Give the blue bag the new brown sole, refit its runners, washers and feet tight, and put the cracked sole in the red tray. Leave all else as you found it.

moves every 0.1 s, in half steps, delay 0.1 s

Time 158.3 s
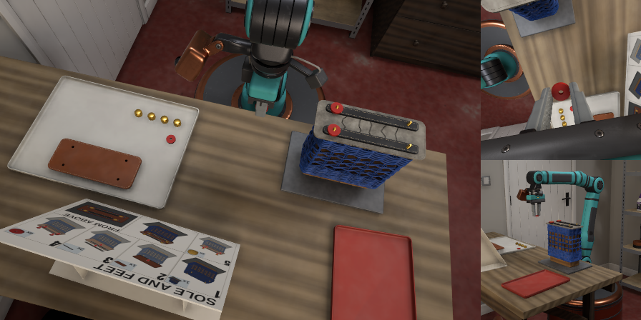C566 R517640342501600500476500403026

R367538537
R369544537
R371550536
R376558535
R378566533500502502500
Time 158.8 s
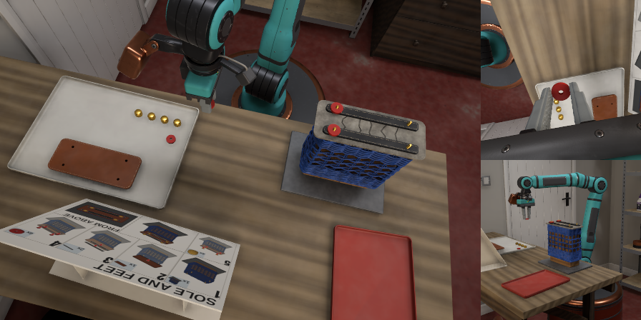C566 R489649349501600500476500403026

R384576533
R389584532
R400594530
R409602526
R422614524
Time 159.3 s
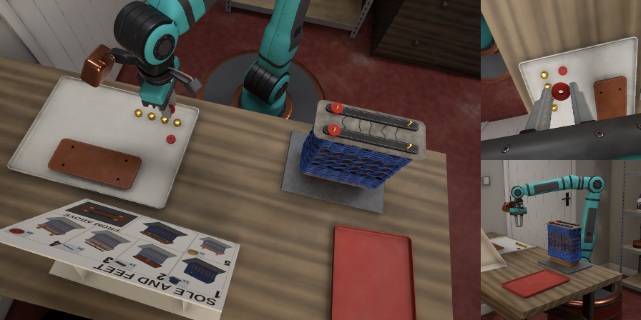C566 R466667355501600499475500403026

R434622518
R451630514
R464630512
R480618507
R488598505
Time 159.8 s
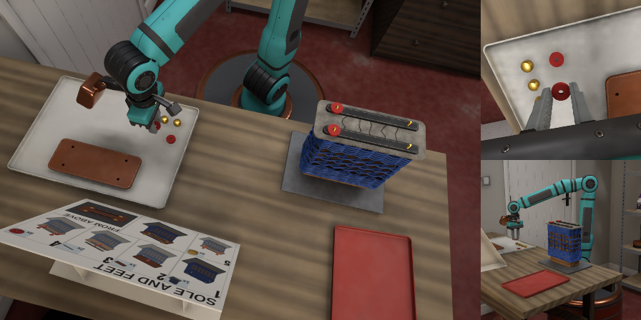C566 R454690358501600500475500403026

R495568503
R500542502
R501520502
hold
hold
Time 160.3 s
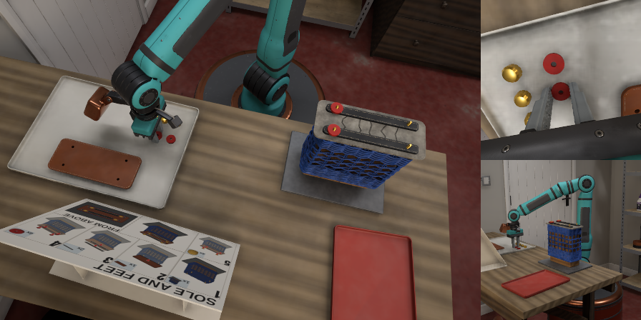C566 R452705358500600500475500403026

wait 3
R504498501
hold
hold
R502498500
hold
R502498500
hold
R502498500500502500513
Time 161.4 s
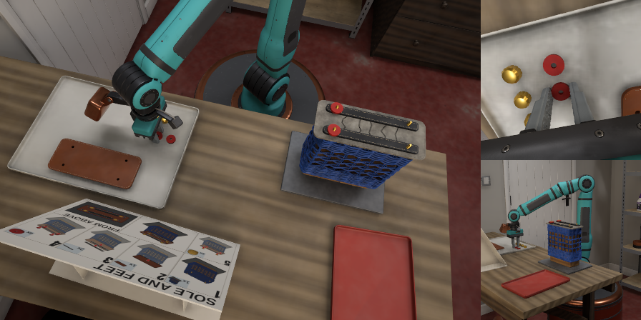C566 R452705358500600500475500403026

hold
hold
hold
R501492502
R503466503
R506432501
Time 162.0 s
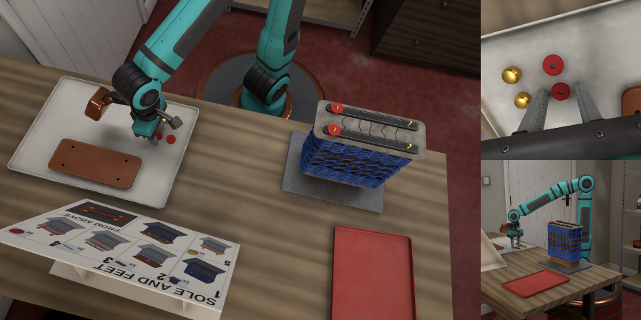C566 R453705358500600500474500403039

R510398501
R519376499500498500500
R532366498
R545366495
R559370494
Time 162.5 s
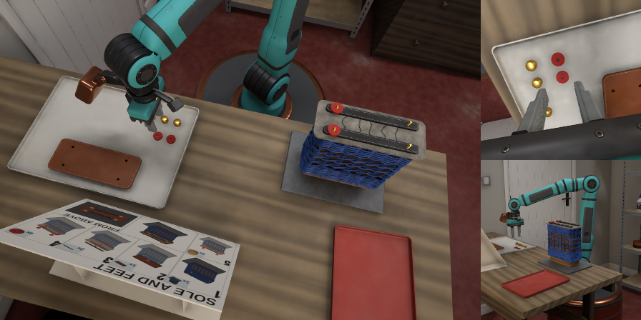C566 R456682358500600500475500403039

R572376491
R585386490
R598396490
R609410486
R617420486
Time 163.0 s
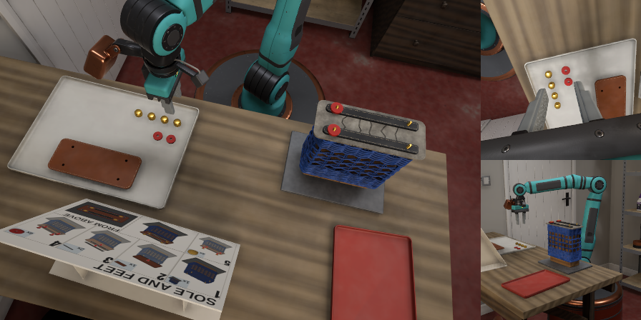C566 R473658356500600500475500403039

R624432484500498498500
R630440485
R634450484
R636456483
R638464483
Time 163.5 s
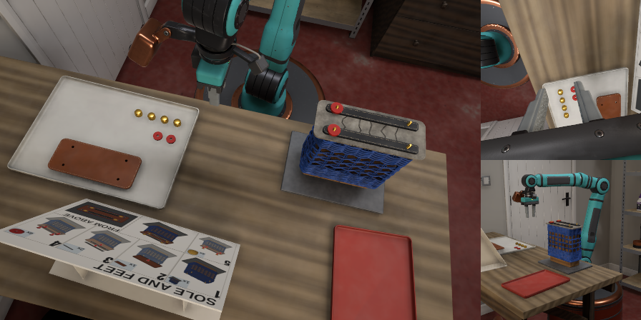C566 R499644352499600500476500403039

R639472481
R641478482
R643482482
R643486482499498498500
R643490482
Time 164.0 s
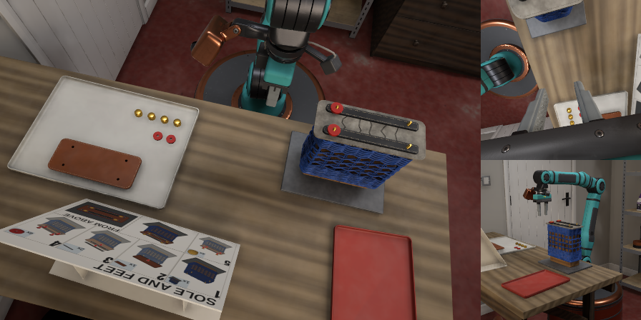C566 R529639348499600500476500403039

R641494482
R634498484
R615504488
R589510490
R553510493
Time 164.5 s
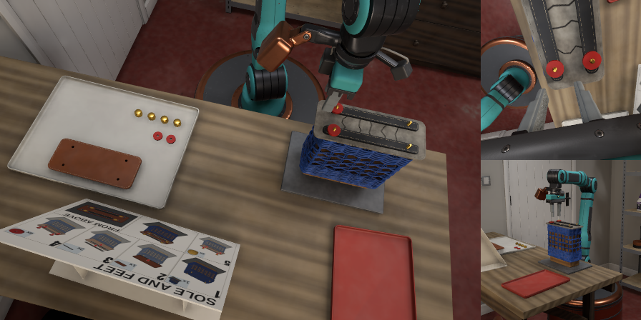C566 R556638345499600500477499403039

hold
R508502502
hold
hold
hold
hold
